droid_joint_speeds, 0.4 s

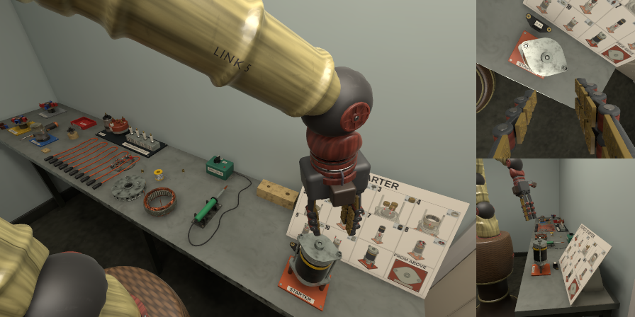R joints 42 -18 27 109 1 44 103, 390 -313 337, 23 -19 -95, 53 -80 29, 50. Torso joints 205. Base. Camera 40 -297 710, 69 41 -60, 52 -85 2

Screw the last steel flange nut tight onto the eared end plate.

done
